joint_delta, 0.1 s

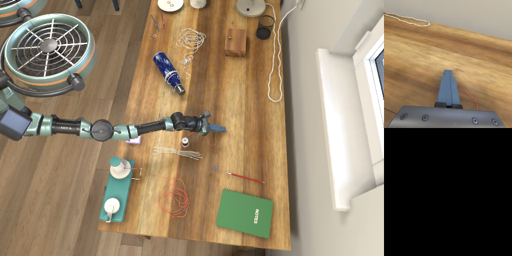R joints -46 69 -60 26 40 -29 -163, 471 661 765, 41 71 -58, 86 -50 0, 0. Torso joints 433. Camera 839 192 1954, -35 27 -90, 63 78 -1

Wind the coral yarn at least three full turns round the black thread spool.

R525503495557482460525501
